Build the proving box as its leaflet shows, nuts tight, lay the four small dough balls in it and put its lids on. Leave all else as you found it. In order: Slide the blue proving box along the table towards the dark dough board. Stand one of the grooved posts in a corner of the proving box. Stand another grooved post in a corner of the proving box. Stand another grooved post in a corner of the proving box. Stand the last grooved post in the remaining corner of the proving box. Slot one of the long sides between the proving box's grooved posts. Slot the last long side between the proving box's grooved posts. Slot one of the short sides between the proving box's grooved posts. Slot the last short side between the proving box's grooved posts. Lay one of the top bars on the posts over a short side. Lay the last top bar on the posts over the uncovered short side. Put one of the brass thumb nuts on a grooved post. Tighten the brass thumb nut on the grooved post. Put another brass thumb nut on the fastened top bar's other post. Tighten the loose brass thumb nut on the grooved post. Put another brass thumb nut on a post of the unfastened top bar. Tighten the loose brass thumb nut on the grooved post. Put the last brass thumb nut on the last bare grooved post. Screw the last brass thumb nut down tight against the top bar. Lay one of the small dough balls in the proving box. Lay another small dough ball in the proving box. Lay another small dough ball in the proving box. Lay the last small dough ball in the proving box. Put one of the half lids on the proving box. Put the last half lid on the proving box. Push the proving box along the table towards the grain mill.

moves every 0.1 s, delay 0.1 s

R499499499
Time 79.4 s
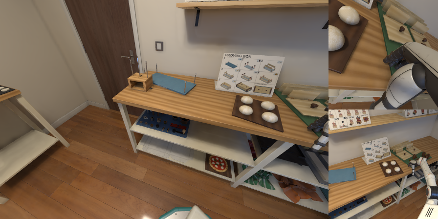C540 R687615330500600500570500571137t521485675i530648677m506649678r482650673l460647646e581545246 E544540

E490501
E466503
E432506
E401509
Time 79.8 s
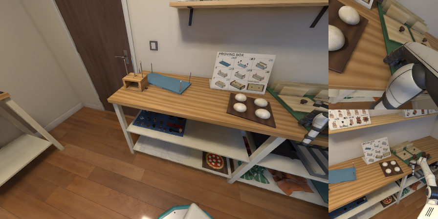C540 R679615344500600500565500576137t521485675i530648677m506649678r482650673l460647646e579544252 E539540

E381511
E379512
E394510
E425507
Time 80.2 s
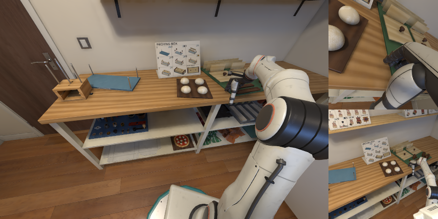C543 R605614415500600500522500598137t521485675i530648677m506649678r482650673l460647646e559544288 E511543

hold
hold
hold
hold
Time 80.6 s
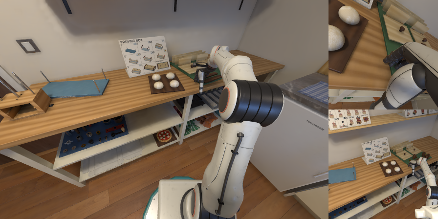C544 R566613433500600500502500600137t521485675i530648677m506649678r482650673l460647646e547543299 E500544

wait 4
Ri501500500r500489501l500498501
Ri502500500m502500500r500447494l502472509
Ri503500500m503500500r502413457l508428497
Rr504428429l510414458
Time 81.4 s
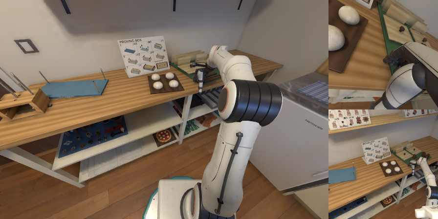C544 R566613433500600500502500600137t521485675i531648677m507649678r482610671l461627653e546543299 E500544

Rr502467438l506445433
Rl502484451
Rr501499494l500501478
Rr501500497
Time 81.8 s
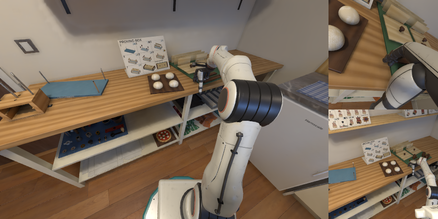C544 R566613433500600500502500600137t521484675i533648677m509649678r485556600l469555591e546543299 E500544

R500492499t500501500m500499500r500500497l501501496
R500479499r500500497
R489471493500501500500t500505501i501492501m500495500r500501496l500501498
R470474482500503499500t500510501i501486501m500490500l500500499
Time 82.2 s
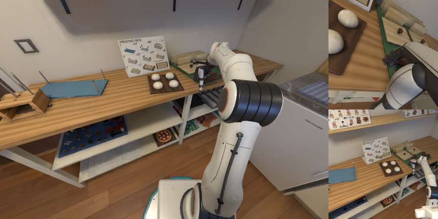C544 R565608433500600500502500600137t521486675i533648677m508648678r486556597l470556585e546543299 E500544

R453481473500504499500t500514501i500487500m500488500
R443486468500504499500t500506500i500496500m501489500
R440490466500505498500t500505500i500498500m501495500
R439492465499505498500t500503500i500498500m500499500r500500499
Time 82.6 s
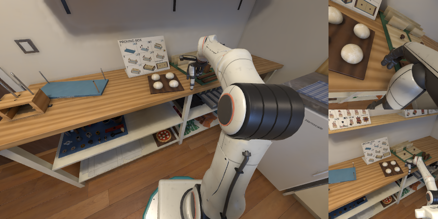C544 R545600422501600501508499600115t521498677i534634678m509634678r486557594l470556585e540538287 E500544

R439492465499505499500t500511501i500493500m500498500r500500497l500500498
R440491465499505499500t500503500i500499500r500500499l501500500
R438491464499504499500t500498500r500500501l500500501
R439492465499504499500
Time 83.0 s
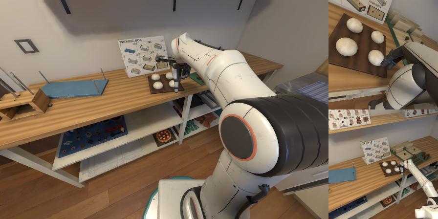C544 R519597408504600501517498599105t521505677i534630678m509632678r486557593l470556584e535534273 E500544

R443492467499505500500i500501500
R450493471498504500500
R461495478498502500500
R472497484498502500500
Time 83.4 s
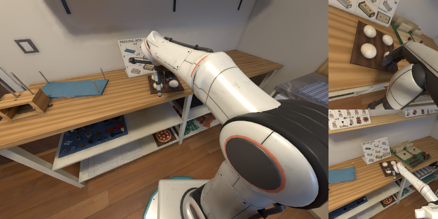C544 R496594395505600501523498597110t521501677i534632678m509632678r486557594l469556585e534534267 E500544

R485499491
R494499496
hold
hold
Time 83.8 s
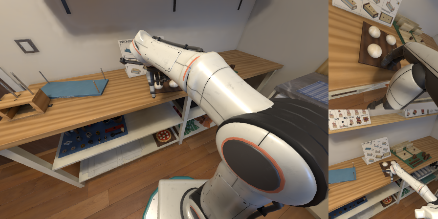C544 R490593392506600500525499597110t521501677i534632678m509632678r486557594l469556585e533534268 E500544

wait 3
R501499499
hold
hold
R502498499
R502494499e500495499
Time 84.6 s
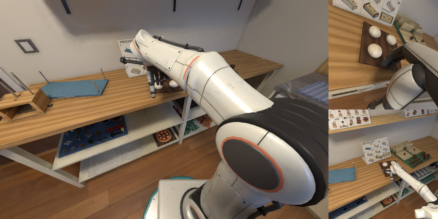C544 R490593392505600499524499597110t521501677i534632678m509632678r486557594l469556585e533534268 E500544

R501488499e500489500
R500483499e500483500
R501479499e500480500
R501475499e500479500
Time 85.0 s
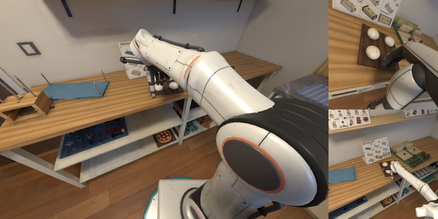C544 R490593392505600499524499597110t521501677i534632678m509632678r486557594l469556585e533535268 E500544

R501473500e500479500
R501476500e500479500
R501479499e500479500
R501479499e500479500
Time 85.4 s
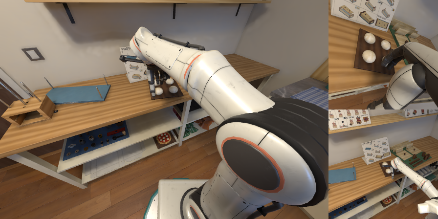C544 R490591392505600500524499597110t521501677i534632678m509632678r486557594l469556585e533534268 E500544

R501478499e500479500
R501478499e500479500
R501478499e500479500
R501477499e500479500
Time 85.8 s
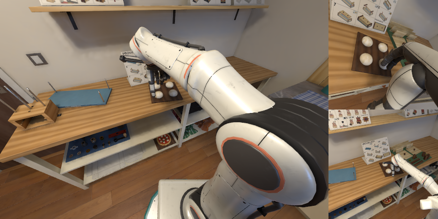C544 R490591392505600499524499597110t521501677i534632678m509632678r486557594l469556585e533535268 E500544

R501479499e500479500
R501480500e500479500
R501478500e500479500
R501478499e500479500
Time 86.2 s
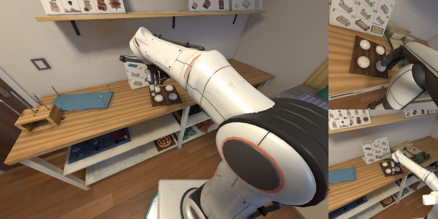C544 R490591392505600499524499597110t521501677i534632678m509632678r486557594l469556585e533534268 E500544

R501479499e500479500
R501479499e500479500
R501478499e500479500
R501479499e500479500
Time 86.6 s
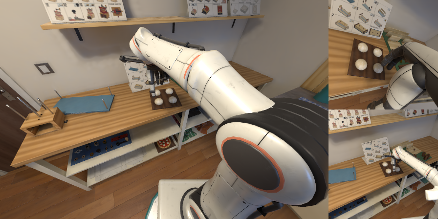C544 R490591392505600499524499597110t521501677i534632678m509632678r486557594l469556585e533535268 E500544

R501482499e500479500
R501487499e500481500
R501492499e500489500
hold
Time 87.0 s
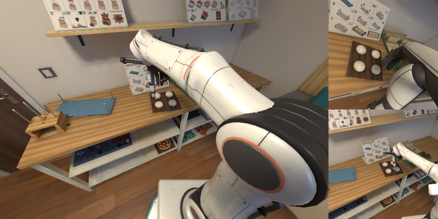C544 R490593392505600499525499597110t521501677i534632678m509632678r486557594l469556585e533534268 E500544

hold
hold
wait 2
B500501501
B502506503
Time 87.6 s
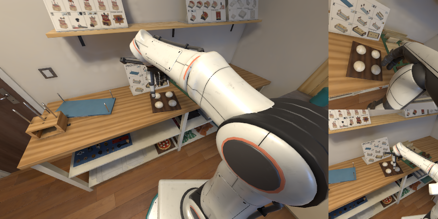C544 R490593392505600499524499597110t521501677i534632678m509632678r486557594l469556585e533534268 E500544

B505514506
B508522510
R499500500 B510529513
B512536516
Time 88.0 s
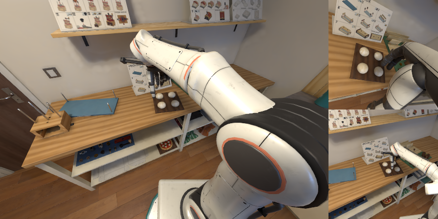C544 R490593392505600499524499597110t521501677i534632678m509632678r486557594l469556585e532534268 E500544

B514543520
B516548523
B517553525
B519558527
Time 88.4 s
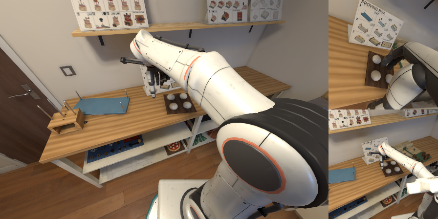C544 R490593392505600499524499597110t521501677i534632678m509632678r486557594l469556585e533534268 E500544

B520561528
B521564529
B522568531
B522568531
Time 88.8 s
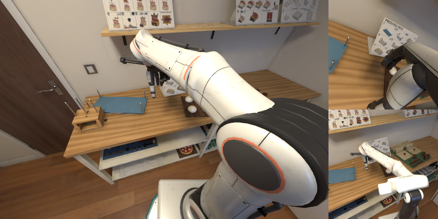C544 R490593392505600499524499597110t521501677i534632678m509632678r486557594l469556585e532534268 E500544

B521568531
B521567531
B521564530
B520562529
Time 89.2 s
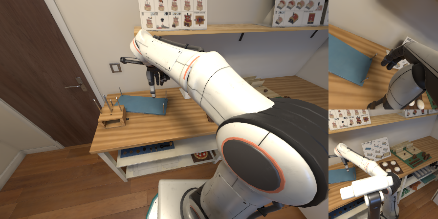C544 R490593392505600499524499597110t521501677i534632678m509632678r486557594l469556585e533534268 E500544

B519560528
B518556526
B517551524
B515545521
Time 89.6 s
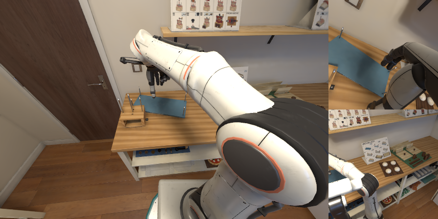C544 R490593392506600499524499597110t521501677i534632678m509632678r486557594l469556585e533534268 E500544

B513539518
B511533515
B509525511
B506517508
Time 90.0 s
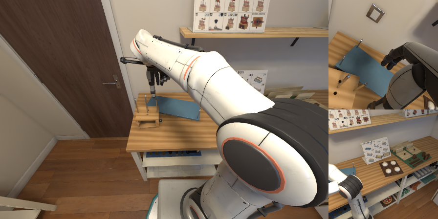C544 R490593392506600499524499597110t521501677i534632678m509632678r486557594l469556585e533534268 E500544

B503509505
hold
hold
hold
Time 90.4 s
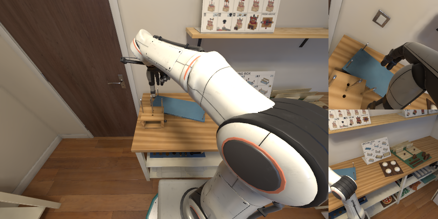C544 R490593392506600499525499597110t521501677i534632678m509632678r486557594l469556585e533534268 E500544

hold
R501487499
R501473499
R501460499
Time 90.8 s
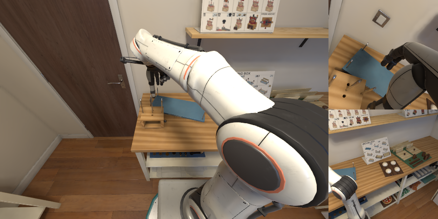C544 R490591392505600499524499597110t521501677i534632678m509632678r486557594l469556585e533534268 E500544

R500457502
R494470516
R488493530
R484522539
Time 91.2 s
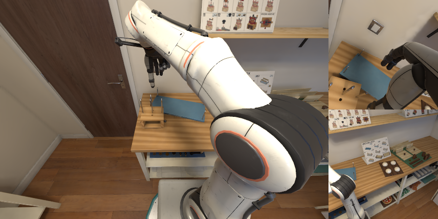C544 R489575395505600500524499597110t521501677i534632678m509632678r486557594l469556585e530534273 E500544

R484540539
R484548538
R484549538
R484549538
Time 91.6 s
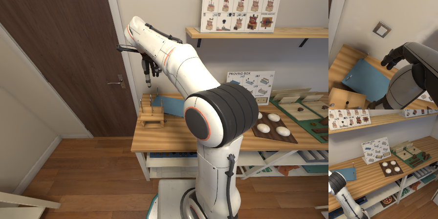C544 R482589411506600498524500597110t521501677i534632678m509632678r486557594l469556585e523539288 E500544

R484549539502499501500
R484549538
R485548537
R484548537
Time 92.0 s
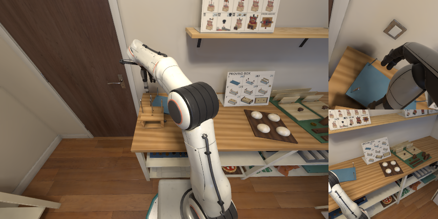C544 R475610428506600498524500597110t521501677i534632678m509632678r486557594l469556585e515548303 E500544

R485547537
R486543534
R489536528
R492525520
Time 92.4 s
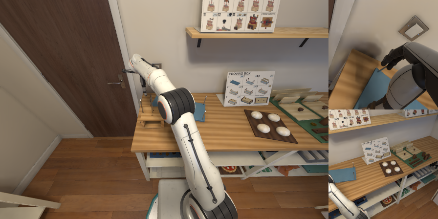C544 R469630444506600498524500597110t521501677i534632678m509632678r486557594l469556585e508563318 E500544

R495516513
R498507506
hold
R501499499
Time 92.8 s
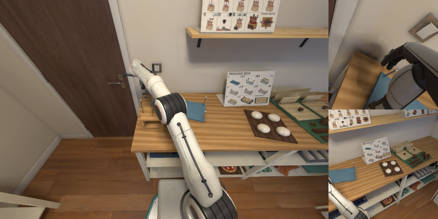C544 R466638450505600499524500597110t521501677i534632678m509632678r486557594l469556585e505571324 E500544

hold
R501502499
R502511501
R502522502
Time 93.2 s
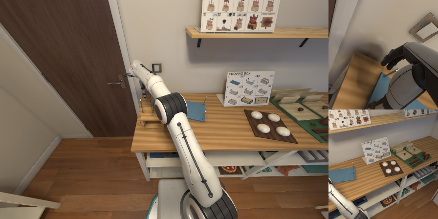C544 R466638450505600500524499597110t521501677i534632678m509632678r486557594l469556585e505570324 E500544

R503530502499499500500
R502532502500499500500
R502536501
R501535499
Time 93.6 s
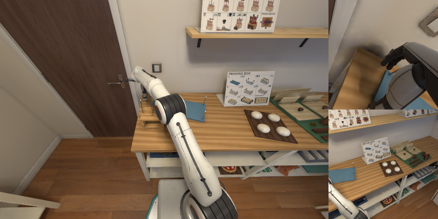C544 R467650452505600499523500597110t521501677i534632678m509632678r486557594l469556585e505573326 E500544

R501530499
R501524499
R501517499
R501510499
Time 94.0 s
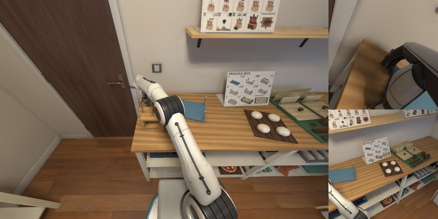C544 R467664452506600499523500597110t521501677i534632678m509632678r486557594l469556585e504576327 E500544

R501505499
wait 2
R501502499
R501504499
Rt500501500
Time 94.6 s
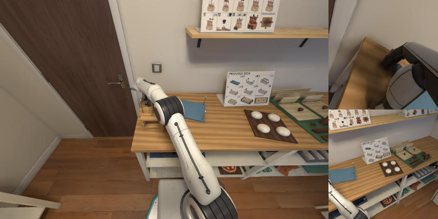C544 R467667452505600499523499597111t521500677i534632678m509632678r486557594l469556585e504577328 E500544

Rm500501500
R501504498i500501500
hold
R502503498
R507501497t501501500
R513499495m499500500
R520498493
R525498492t499501500
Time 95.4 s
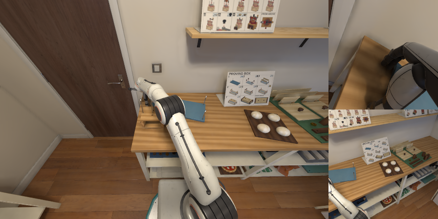C544 R469667451505600499523500597111t522501677i534633678m509632678r486557594l469556585e505575327 E500544

R529499491
R534499490t497500500m498499500
R537499489t495499500
R537499489t493499500m497498500
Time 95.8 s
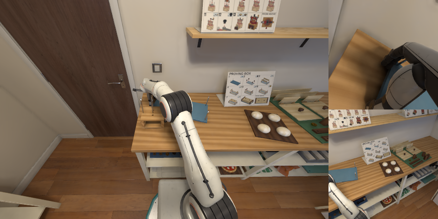C544 R479667448505600500522499598110t526502677i534633678m511634678r486557594l469556585e511567324 E500544

R537499489m496498500
R537499489t491499499
R537499489t491499499m496498500
R536499489t491499499m497497500
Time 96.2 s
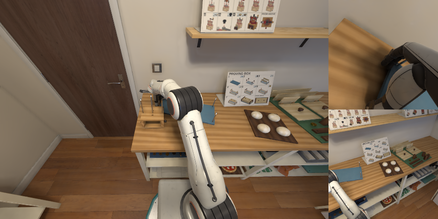C544 R492667443505600500522499598110t525502677i534633678m510633678r486557594l469556585e517560320 E500544

R531499491t491498499m497497500
R526499492t491499499
R517499495t491499499
hold
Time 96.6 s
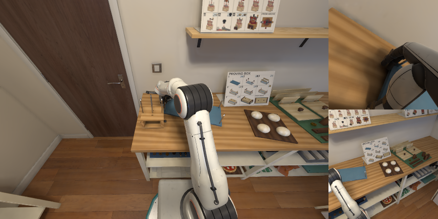C544 R502667440505600500522499597111t523501677i534633678m509632678r486557594l469556585e522556316 E500544

Rm498499500
hold
Rm499500500
R505499498t494501500
R514499495t495501500m500500501
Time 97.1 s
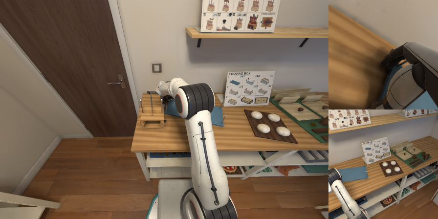C544 R505667440505600500523499597111t520500676i534633678m508631678r486557594l469556585e522556316 E500544

R523499492
R530499491m499499500
R534500490
R535500489
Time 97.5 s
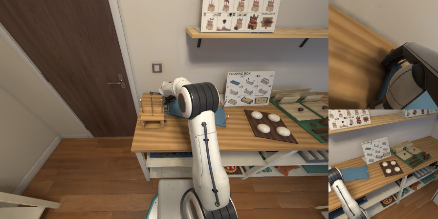C544 R511667437505600500523499597110t522501677i534633678m510632678r486557594l469556585e525554314 E500544

R534499489
R533499489m498499500
R532499490t492499500
R529500491
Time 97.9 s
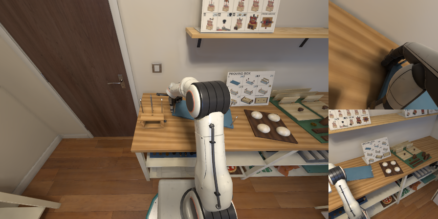C544 R523667433505600500523499597110t522501677i534633678m510632678r486557594l469556585e530550311 E500544

R522499493t492499499m497499500
R514499495t495500499i500499500m498499500
Rt499507501i500496501m499495500r500500497l501500498
R505499498t500515501i500492501m500492500r500500496l501501496
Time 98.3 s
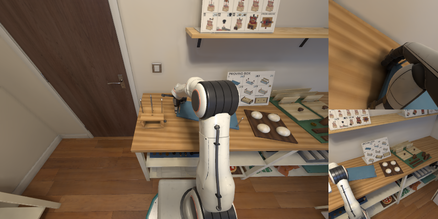C544 R531667431505600500523499597110t521501677i534632678m509632678r486557594l469556585e533549309 E500544

Rt500513501m499493500r500500496
R503500499t499507500i500497500m499496500r500500496l501501496
R500498500t499500500i500502500m499499500r500500496l501501497
R497497501t499497500i500504500m499500500r500500496l501501497
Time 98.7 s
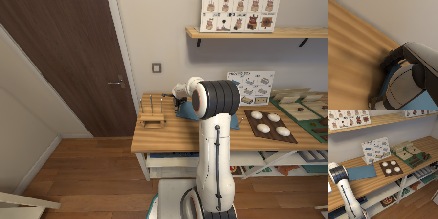C544 R531666431505600500522499597095t523511678i533625679m510629678r486557589l470557581e533549309 E500544

R497497501t499495499i500504499m499501499r500501496l500501497
Rt499490499i500505499m499504500r500500507l500498506
Rt500492499
hold
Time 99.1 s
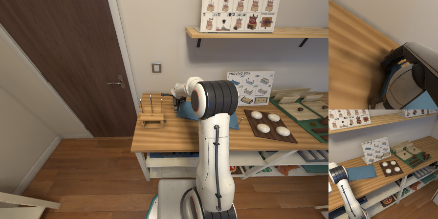C544 R530666431505600499523499597103t521506677i534630678m509630678r487557587l470557578e532549309 E500544

Rl500500502
hold
R500498499
hold
hold
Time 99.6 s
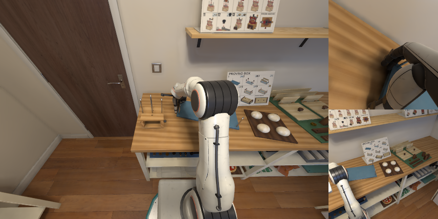C544 R530666431505600500523499597110t521501677i534632678m509632678r486557594l470555585e532549309 E500544

R500499499
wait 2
R499492499
R497481500
R497469500
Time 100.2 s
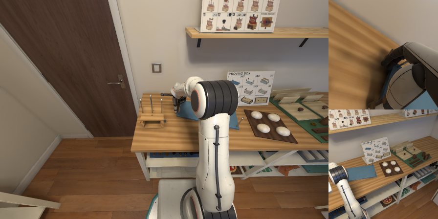C544 R529665431505600500523499597110t521501677i534632678m509632678r486557594l470555585e532548308 E500544

R499460500
R500456499
R500454499
R500455495
